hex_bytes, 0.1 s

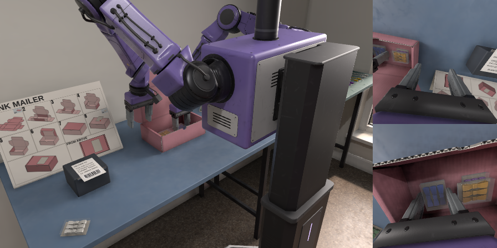R -41 623 1178, 0 100 1, -76 1 -65, 55. L -190 478 967, -11 98 13, -77 0 -64, 67. Base. Camera 650, -1 46 89, 100 3 0

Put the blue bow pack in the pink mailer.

8007FC806800800800778800800800800800800496800800800
